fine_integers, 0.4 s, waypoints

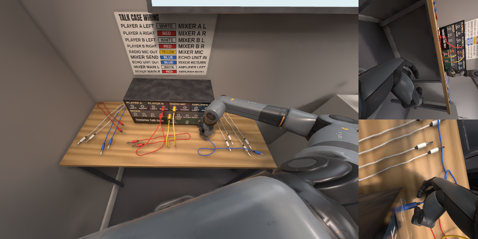R 478 -261 839, 66 26 -71, -65 -28 -71, 13, tips 17 26 108, 26 67 109, 6 44 73, -13 40 65. L 85 146 736, 21 -96 19, -87 -9 49, 12, tips 17 -26 108, 26 -66 109, 6 -44 75, -13 -40 66. Base. Head -16 52. Camera 121 -21 1439, 59 -17 -79, -28 -96 0
47820,-26133,83871,-20257,13455,-5726,1263,1685,2612,10839,2576,6656,10869,560,4394,7341,-1310,3988,6544,8469,14611,73601,13322,-5923,10484,1234,1746,-2603,10804,2569,-6592,10910,560,-4382,7470,-1309,-4001,6647,0,0,0,-2858,9089

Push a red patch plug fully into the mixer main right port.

39013,-26714,92606,-23163,10801,-4418,1311,1785,2512,10739,2547,6651,10950,560,4403,7530,-1330,4014,6648,8481,14597,73616,13327,-5922,10482,1244,1741,-2610,10803,2577,-6587,10914,560,-4420,7508,-1326,-3999,6657,-30,-1,-15,-2855,9089
